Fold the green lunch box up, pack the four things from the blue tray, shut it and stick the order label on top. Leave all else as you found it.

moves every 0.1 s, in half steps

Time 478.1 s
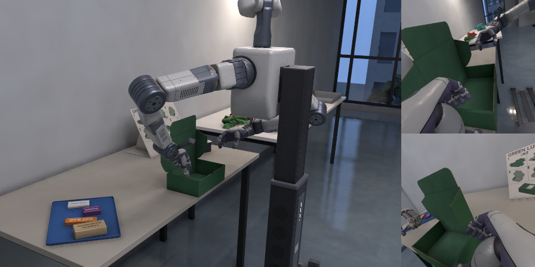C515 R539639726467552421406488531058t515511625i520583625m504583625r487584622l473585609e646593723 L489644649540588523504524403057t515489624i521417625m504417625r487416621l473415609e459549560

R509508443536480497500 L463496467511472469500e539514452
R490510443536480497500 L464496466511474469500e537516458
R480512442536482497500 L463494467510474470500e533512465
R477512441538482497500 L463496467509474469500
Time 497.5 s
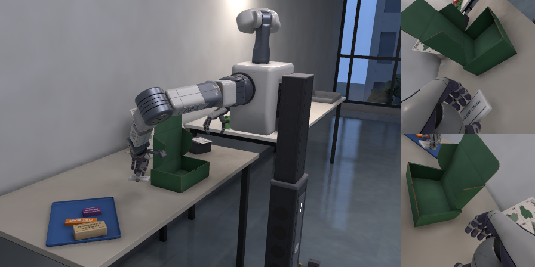C515 R523628750500600500401500483057t515511624i521583625m504583625r487584622l473585609e625603760 L442650642477597510481505402043t517478624i521418626m504423626r488426622l472424609e465556551

L616500534499526498500e507524496
L614500535500524500500e499520503
L610500540500522500500
L598500559500520500500
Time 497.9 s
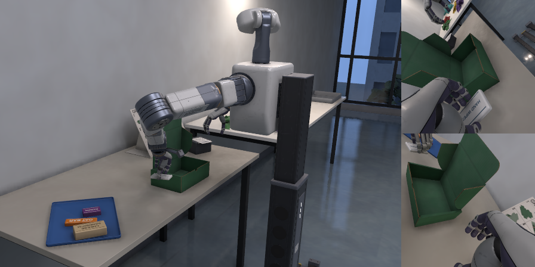C515 R523628750500600500401500483057t515511624i521583625m504583625r487584622l473585609e625603760 L464650650478597513466505406043t517478624i521418626m504423626r488426622l472424609e465561552

L582502578500518500500e474564549
L570504593502514499500e474580561
L563504600502512499500t499489498e481594568
L555502603500510500500e488600578
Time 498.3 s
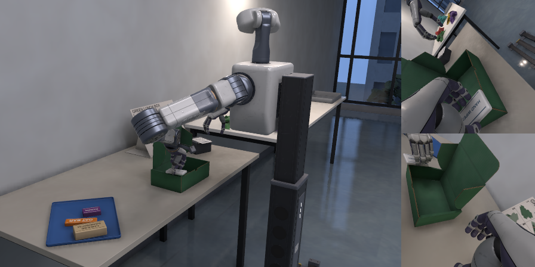C515 R523628751500600500401500483057t515511624i521583625m504583625r487584622l473585609e625603760 L477651666480597515457505410043t517478624i521418626m504423626r488426622l472424609e460575563

L543504603500510500500e497602582
L516508601e504592582
L488516595e513582574
L479538568e521568556
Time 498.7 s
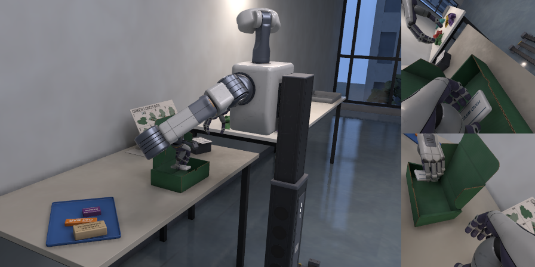C515 R523628751500600500401500483057t515511624i521583625m504583625r487584622l473585609e625603760 L480653688481597515453505412043t516478624i521418626m504423626r488426622l472424609e461594579

L484560538
L491578515
L494580506
L497570499
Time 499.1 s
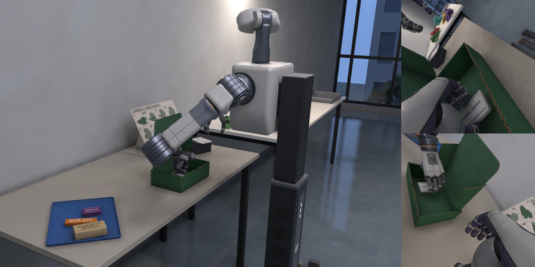C515 R523628750500600500401500483057t515511624i521583625m504583625r487584622l473585609e625603760 L478668692481597515453505412043t516478624i521418626m504423626r488426622l472424609e465603585

L498552501
L498532501
L500518500
L501512497500502500500
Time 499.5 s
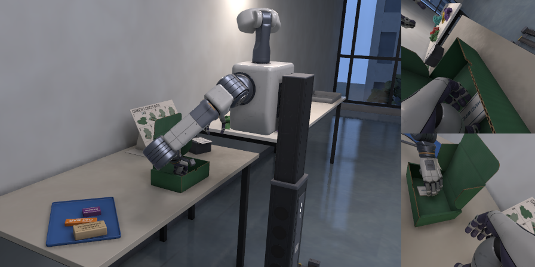C515 R523628750499600500401499483057t515511624i521583625m504583625r487584622l473585609e625603760 L478673692481597517453506412043t516479624i520419625m504424625r488426622l472424609e466605586

Lt501487498i500504500m500505500e495496503
hold
L499510498
hold
L498500501500500500500
